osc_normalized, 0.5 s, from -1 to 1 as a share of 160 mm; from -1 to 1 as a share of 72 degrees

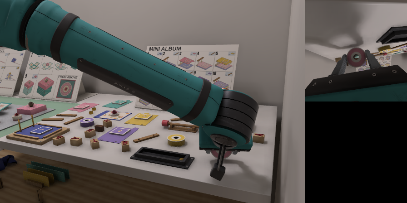R 753 -250 37, 51 57 -64, -74 67 0, 55. Base. Camera 280 -690 345, 51 82 -27, 84 -54 -5

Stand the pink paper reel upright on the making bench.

[0.003, -0.001, -0.049, 0.000, 0.000, 0.000, 0.07, 0.000, 0.000, 0.000]
